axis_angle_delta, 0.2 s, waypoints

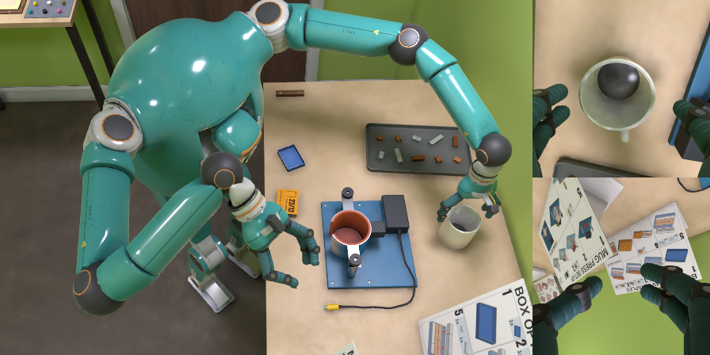R 509 -171 376, 70 9 -71, -14 99 -1, 36, tips 0 -27 146, 12 26 147, -12 26 147. L 634 310 117, 8 -6 -99, -59 -81 0, 101, tips 0 60 146, 12 -58 146, -12 -59 147. Base. Camera 742 -474 1262, -39 38 -84, 71 70 -2

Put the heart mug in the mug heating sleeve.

right position: 0.0 0.0 0.0; gripper: 3.6; thumb: 0.0 0.0 -0.1; index: 0.0 0.1 0.0; middle: 0.0 0.0 0.0
left position: 0.5 0.1 -1.7; rotation: -0.01 -0.06 1.00 0.8; gripper: 9.7; thumb: 0.0 -0.1 0.0; index: 0.0 0.2 0.0; middle: 0.0 0.3 0.0
base: 0.0 0.0 0.0
